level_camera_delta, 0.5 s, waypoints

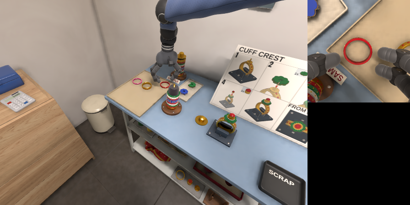R 65 482 671, -1 100 0, -99 -1 -12, 57, tips 0 -41 166, 15 39 167, -15 39 167. Camera 532, 0 71 71, 100 0 0

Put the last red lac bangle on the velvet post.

R502540499t500500500i500500501m500500500
